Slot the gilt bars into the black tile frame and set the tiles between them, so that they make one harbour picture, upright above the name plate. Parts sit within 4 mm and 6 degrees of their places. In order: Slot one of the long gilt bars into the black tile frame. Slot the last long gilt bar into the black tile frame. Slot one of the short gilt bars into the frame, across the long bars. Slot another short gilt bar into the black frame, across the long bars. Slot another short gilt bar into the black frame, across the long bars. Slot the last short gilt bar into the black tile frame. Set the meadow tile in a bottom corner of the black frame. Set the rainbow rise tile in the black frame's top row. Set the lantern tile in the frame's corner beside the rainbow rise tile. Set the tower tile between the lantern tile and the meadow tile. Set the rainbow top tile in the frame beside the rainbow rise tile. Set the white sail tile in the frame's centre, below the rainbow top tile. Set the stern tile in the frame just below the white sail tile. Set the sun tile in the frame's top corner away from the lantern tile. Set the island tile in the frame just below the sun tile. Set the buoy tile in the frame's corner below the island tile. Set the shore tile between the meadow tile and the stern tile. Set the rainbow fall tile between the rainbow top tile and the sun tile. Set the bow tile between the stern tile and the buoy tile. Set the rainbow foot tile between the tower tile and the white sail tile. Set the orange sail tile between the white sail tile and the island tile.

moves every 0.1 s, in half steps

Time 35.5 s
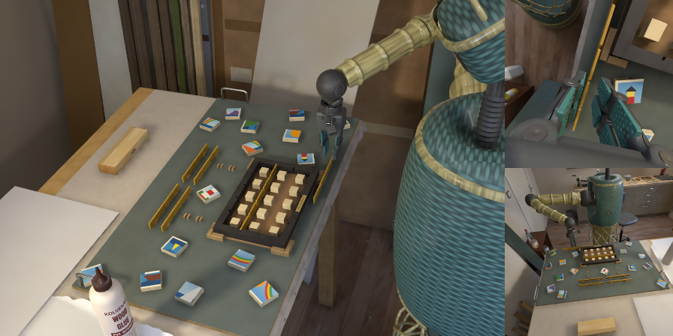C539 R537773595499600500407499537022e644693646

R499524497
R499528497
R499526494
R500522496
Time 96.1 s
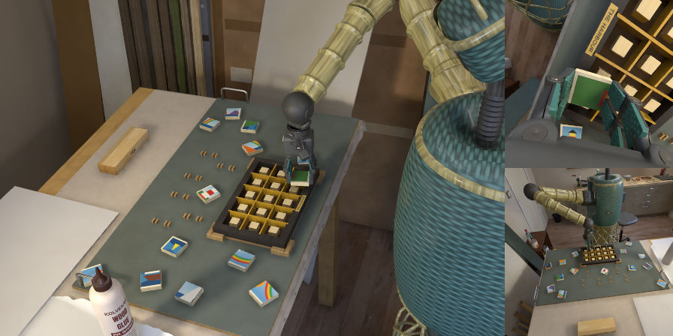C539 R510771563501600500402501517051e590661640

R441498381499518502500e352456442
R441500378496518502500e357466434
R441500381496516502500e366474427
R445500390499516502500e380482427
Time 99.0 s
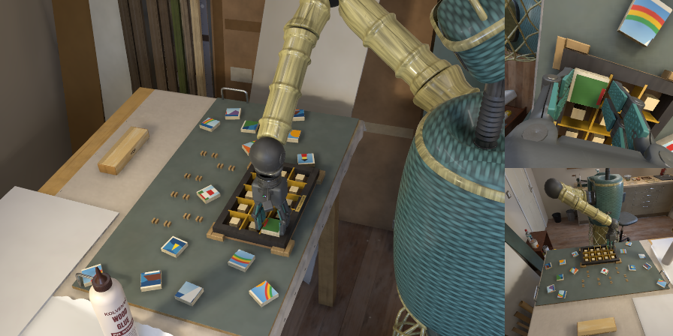C539 R489774522499600500407500537059e537649609

R456466491500492500500
R429478488500488500500
R408492481500484500500e456518472
R392498480500482500500e445530467
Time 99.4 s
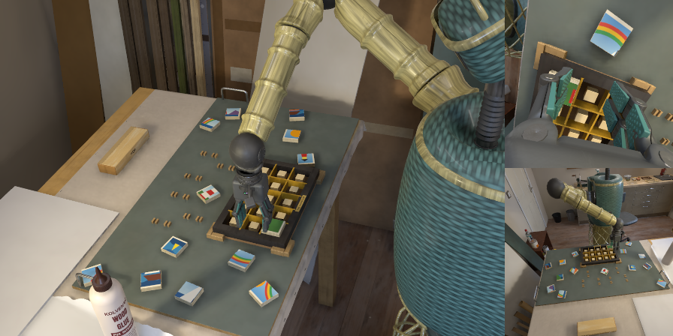C539 R478769520499600499405500530059e532650605

R383500479500480500500e440532461
R378500478500480500500e437534457
R378502476499478502500e438538453
R378502476501478503500e441540452
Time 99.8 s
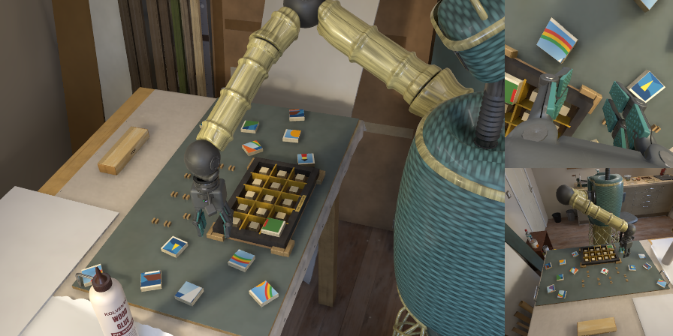C539 R448769514501600499401501513059e519658596

R378500478501480503500e441542448
R378500478501480503500e443542444
R378500478501478503500e442546439
R378500476501478503500e443550434
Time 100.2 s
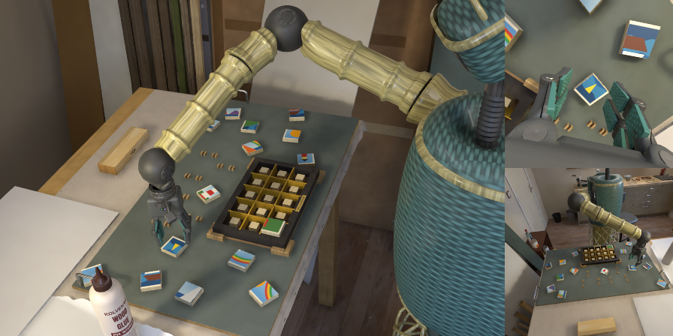C539 R425769510501600499400501499059e506668583

R378502476501480503500e445548426
R379502477501480503500e447552420
R379500477501478503500e450558415
R381500478501480503500e450562404
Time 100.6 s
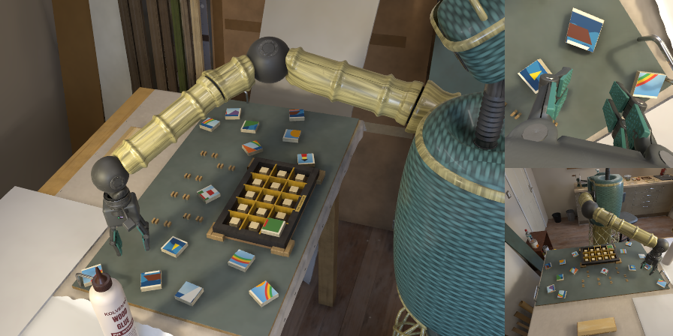C539 R395769504501600499402501481059e493680565

R385500478501480503500
R400500481502482504500
R417500484502486504500
R443498489502492504500
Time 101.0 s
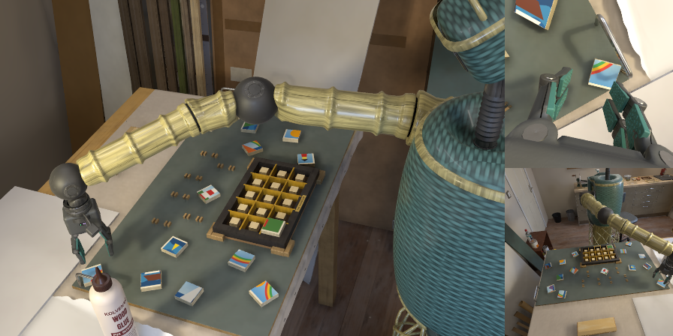C539 R373769500502600499405501468059e485694540

R466500494502494504500
R482500498
R494500501501500503500
hold
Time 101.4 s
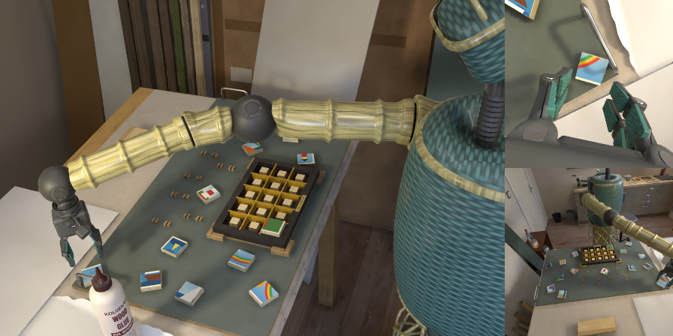C539 R368769499500600499406500465059e483698532

hold
R500514500
R499530497
R501540498
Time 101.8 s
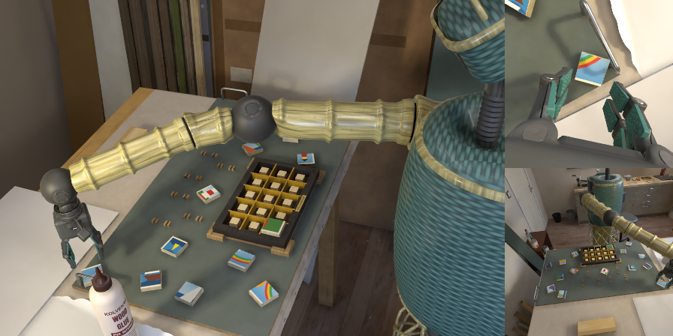C539 R368771499500600499406500466059e483699532

R502540501
R502534501
R500530500
R500524500
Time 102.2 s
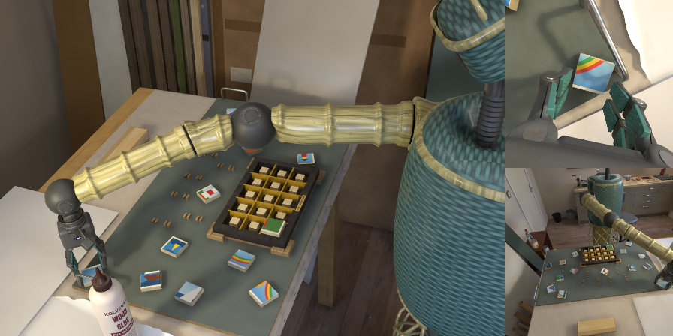C539 R369780499500600499406500466059e483703532

R500518500
R500508500
Re500506507
R500500500500500500486
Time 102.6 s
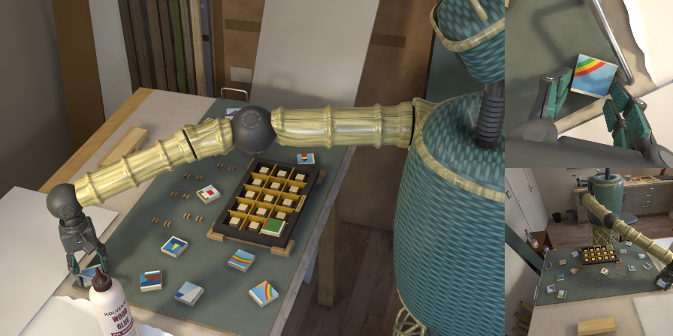C539 R369783499500600499406500466060e483705532

hold
hold
hold
hold
hold
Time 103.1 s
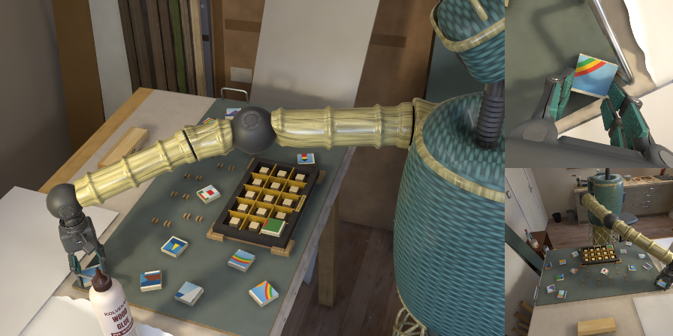C539 R368783499500600499406500466051e483706531

R503494507
R507490512
R505482510
R502474501
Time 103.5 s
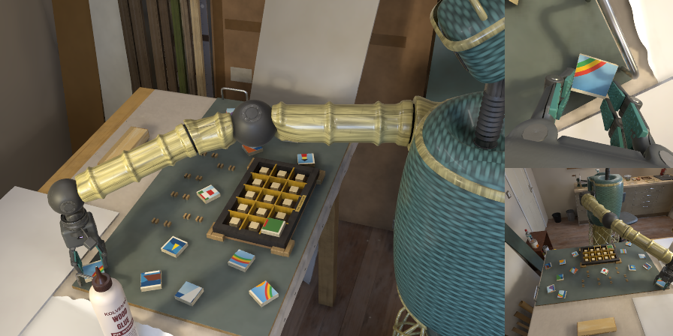C539 R369780501500600499406499466051e483703535

R499456497
R501442498e502474508
R502438501
R503452502
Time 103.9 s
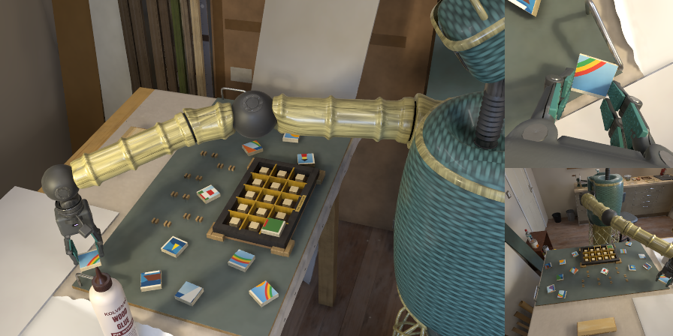C539 R369769501500600499406499465051e484697536

R507472504500498500500
R515488507500496500500
R536498518500490500500
R559500531500486500500
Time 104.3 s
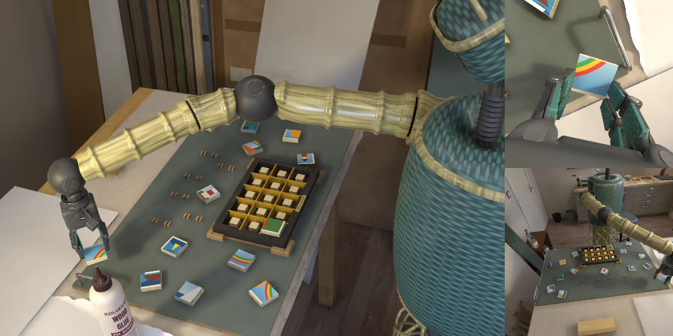C539 R375766504499600500408499460051e486691544

R582498543498480499500
R599498550498476499500e548454629
R610498555499472497500e558458628
R613498557499472497500e561464618
